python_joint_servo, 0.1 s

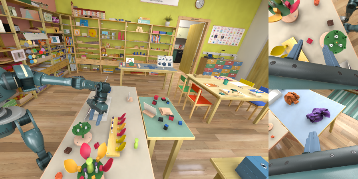R joints 22 72 29 122 -97 96 18, 410 -407 408, 76 12 -64, 15 -99 -1, 0. L joints 78 53 -58 59 -86 101 -80, 545 400 219, 3 -37 -93, -100 -6 -1, 56. Torso joints 340. Base. Camera 1032 139 695, -56 70 -44, 75 65 9
right.servo_j([0.384, 1.256, 0.502, 2.128, -1.699, 1.668, 0.317])
right.gripper.move(0.000)
left.servo_j([1.354, 0.926, -1.012, 1.030, -1.502, 1.771, -1.400])
left.gripper.move(0.056)
torso.move(0.340)
base.move(0.000, 0.000, 0.000)

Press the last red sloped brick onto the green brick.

right.servo_j([0.384, 1.254, 0.506, 2.130, -1.699, 1.670, 0.317])
left.servo_j([1.353, 0.929, -1.011, 1.034, -1.501, 1.771, -1.398])
base.move(0.024, -0.009, 0.023)
